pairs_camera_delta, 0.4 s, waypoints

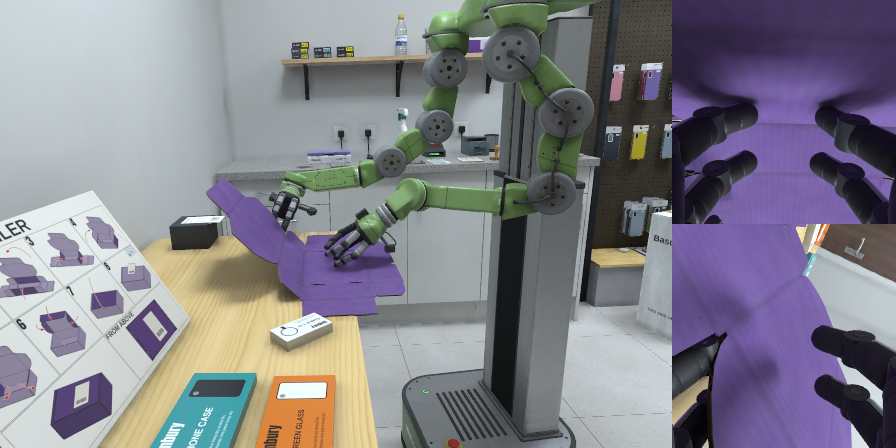R -154 -5 1218, -10 48 -87, 37 -79 -48, 44, tips 18 -35 147, 18 25 146, -18 28 147, -18 -31 147. L -5 77 1157, -80 59 12, 5 27 -96, 35, tips 17 27 146, 18 -24 145, -18 -26 147, -18 26 147. Base. Camera 404, -4 -96 -26

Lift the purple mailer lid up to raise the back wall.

R: position x=+36 y=-15 z=-1 rotation rx=-1.3 ry=-9.4 rz=+13.9 grip=+9 thumb thumb_x=+0 thumb_y=+0 thumb_z=+0 index index_x=+0 index_y=+8 index_z=+1 middle middle_x=+0 middle_y=+5 middle_z=+0 ring ring_x=+0 ring_y=-3 ring_z=+0 | L: position x=+2 y=+15 z=+2 rotation rx=-0.2 ry=+0.3 rz=-0.9 grip=+4 thumb thumb_x=+1 thumb_y=-1 thumb_z=+0 index index_x=+0 index_y=-5 index_z=+3 middle middle_x=+0 middle_y=+0 middle_z=+0 ring ring_x=+0 ring_y=+0 ring_z=+0 | base forward=+0 left=+0 turn_left=+0.0
